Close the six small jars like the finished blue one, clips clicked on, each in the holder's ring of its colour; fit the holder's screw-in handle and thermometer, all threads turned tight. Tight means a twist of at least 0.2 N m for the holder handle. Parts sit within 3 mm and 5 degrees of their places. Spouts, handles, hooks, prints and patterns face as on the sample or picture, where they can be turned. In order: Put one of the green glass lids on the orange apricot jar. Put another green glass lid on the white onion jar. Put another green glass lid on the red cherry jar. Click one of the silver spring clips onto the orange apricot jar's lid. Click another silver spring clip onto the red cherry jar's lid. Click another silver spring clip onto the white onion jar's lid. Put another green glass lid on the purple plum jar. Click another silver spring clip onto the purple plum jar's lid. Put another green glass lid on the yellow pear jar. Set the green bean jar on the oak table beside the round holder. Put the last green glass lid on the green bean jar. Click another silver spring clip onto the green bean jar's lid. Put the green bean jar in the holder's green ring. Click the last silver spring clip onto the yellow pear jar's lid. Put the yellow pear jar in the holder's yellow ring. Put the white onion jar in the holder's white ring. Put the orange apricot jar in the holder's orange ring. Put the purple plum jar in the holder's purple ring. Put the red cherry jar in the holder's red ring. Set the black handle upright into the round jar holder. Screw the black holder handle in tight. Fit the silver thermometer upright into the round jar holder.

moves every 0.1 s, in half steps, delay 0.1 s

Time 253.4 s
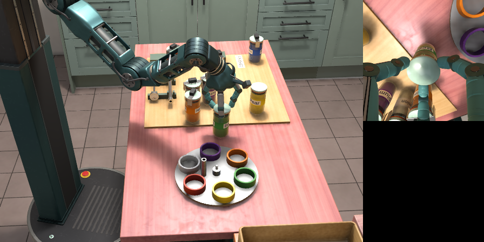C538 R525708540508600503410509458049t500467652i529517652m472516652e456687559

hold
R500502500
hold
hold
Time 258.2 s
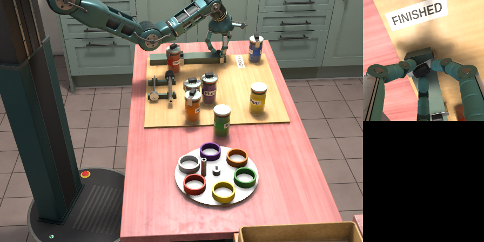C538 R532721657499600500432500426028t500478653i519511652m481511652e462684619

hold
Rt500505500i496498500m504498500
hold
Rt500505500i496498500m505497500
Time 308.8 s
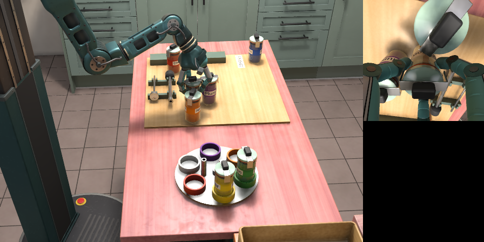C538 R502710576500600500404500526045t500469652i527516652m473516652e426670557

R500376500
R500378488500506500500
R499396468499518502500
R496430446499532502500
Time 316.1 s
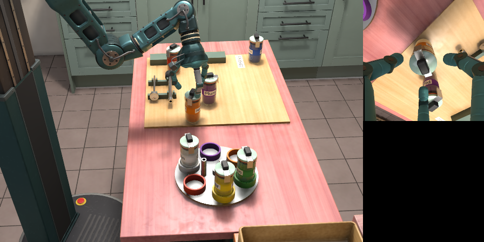C538 R502701558500600500468500595073t500455652i538522652m462522652e437665558

R502554501
R500538500
R500524500
R500512500
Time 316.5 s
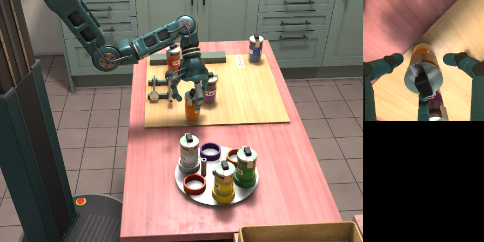C538 R502712558500600500468500595073t500455652i538522652m462522652e434667557

hold
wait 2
Rt500505500i496497500m505497500
Rt500511500i491495500m509495500
Rt500512500i490494500m510494500
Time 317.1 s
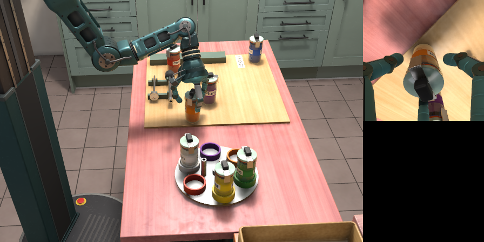C538 R502713558500600500468500595071t500456652i538522652m462522652e434667557

Rt500511500i490494500m509495500
Rt500506498i493496498m508495498
Rt500514495i482490493m518489493
Rt500523490i471483484m529483484
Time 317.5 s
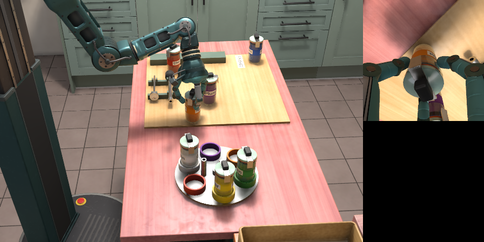C538 R502713558500600500468500595048t500468652i528516652m472516652e434667557

Rt500525489i469482482m531482482
R501484494500498500500i469482483m530483483
R509456482500494500500
R524440461500490500500t500523490
R541444434500482500500
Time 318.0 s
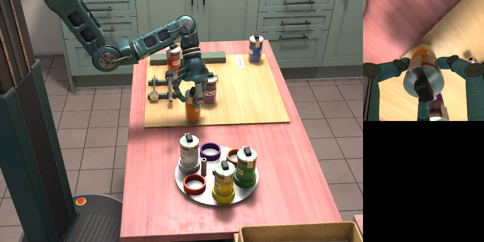C538 R503709556500600500466500594045t500470651i527516651m473515651e435667556

R553456415500476500500
R557468408500474500500
R556478407500474500500
R556484407498476499500
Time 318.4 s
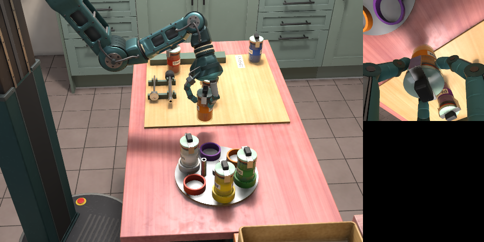C538 R514700540499600501451499587045t500470651i527516651m473515651e443663551

R556490407499474497500
R557494408501474498500
R556502410501476498500
R554512414499476497500
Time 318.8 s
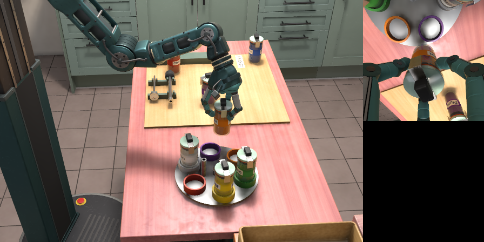C538 R526698519499600501435499576045t500470651i527516651m473515651e452657541

R540520433499480497500
R524524461498488499500
R511520486
hold
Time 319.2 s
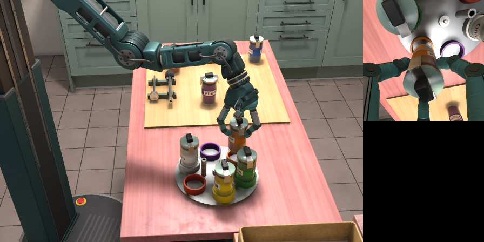C538 R535702504499600500425499567045t500470651i527516651m473515651e459650533

hold
R499498502501500498500
hold
R498498499
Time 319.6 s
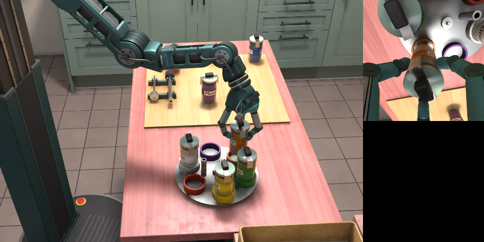C538 R536703504500600500425500566045t500470651i527516651m473515651e459650532

R499508502
R497530501
R497540501
R498530499
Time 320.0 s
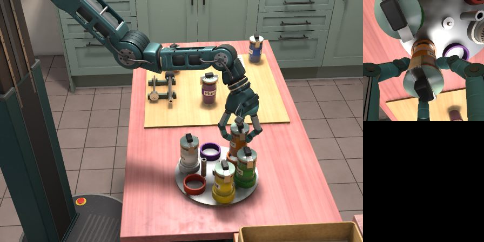C538 R536707504500600501425499566045t500470651i527516651m473515651e458650532

R501516498
R500508500
R500504500
hold
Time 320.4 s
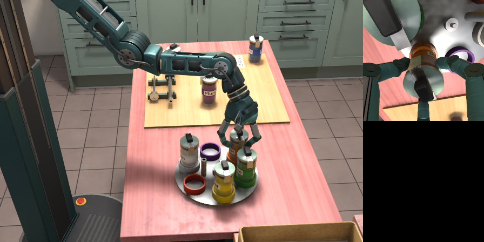C538 R536712504500600501425499566045t500470651i527516651m473515651e459650532

hold
R499500502t500518493i476486489m523487489
Rt500506498i491495497m508495497
Rt500499500i501500500m499500500
Rt500499500
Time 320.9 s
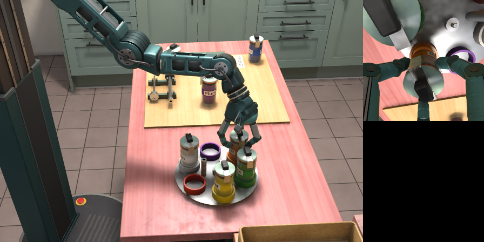C538 R536712504500600500425500566047t500469651i528516652m473516652e459650532

R500498500t500499500i501501500m499501500
Rt500498500i501501500m499501500
R500496500t500494500i504503500m495503500
Rt500489500i509505500m489506500
R498498499m491505500
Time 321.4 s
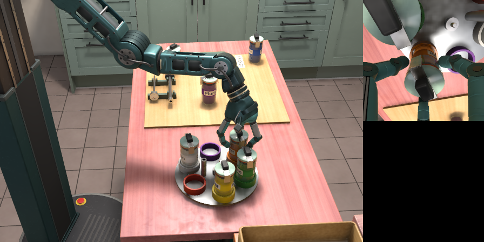C538 R536712504500600501425500566057t500463652i532519652m468518652e459650532

R500492500t500494501
R500460500
R500428504
R493420531500492500500i501500501m500500501
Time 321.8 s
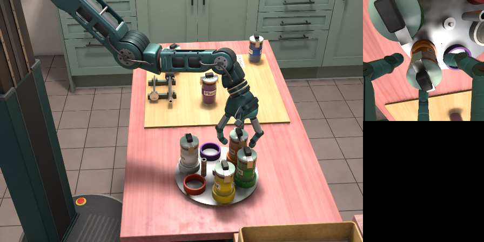C538 R536706504500600500425500566073t500455653i539522652m461522652e458650532

R485430561499484502500
R479450586499478502500
R479468602500474500500
R477482608502470501500
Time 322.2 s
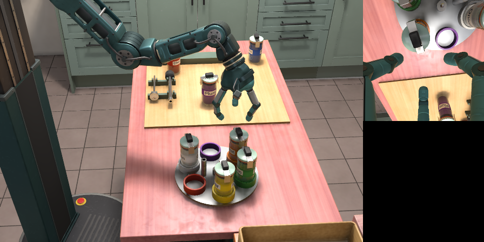C538 R532692518500600500417500556074t500455653i539523653m461522653e456653538

R475488607501470503500
R476492606501472503500
R477494608502472501500
R476496610501470498500
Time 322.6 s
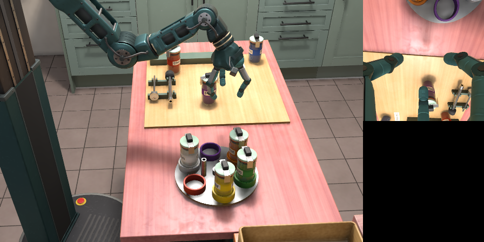C538 R527690542500600500407500537074t500455653i539523653m461522653e451658547

R474500609500470500500
R477504608502472501500
R478508607502472501500
R477516601502472501500
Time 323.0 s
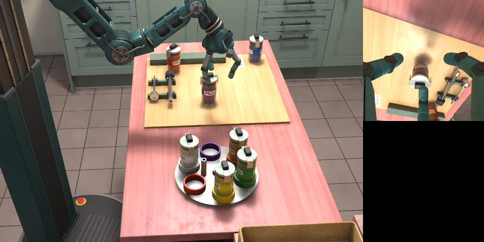C538 R521690566500600500401500515074t500455653i539523653m461522653e446661556

R480522592500476500500
R486526564500484500500
R492526535502490501500
R497516512
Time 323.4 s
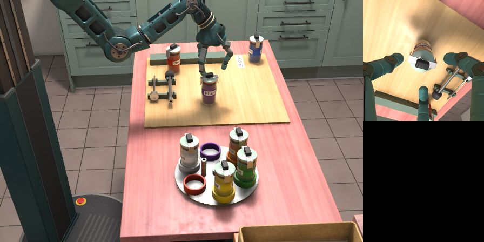C538 R517695583500600499400500500074t500455653i539523653m461522653e442662562

hold
hold
hold
R500540500
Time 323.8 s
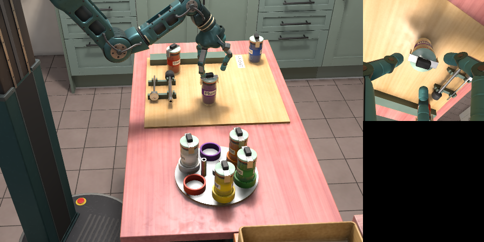C538 R517696584500600500400500498074t500455653i539523653m461522653e442662563

R500578500
R500582500
R500566500
R500546500
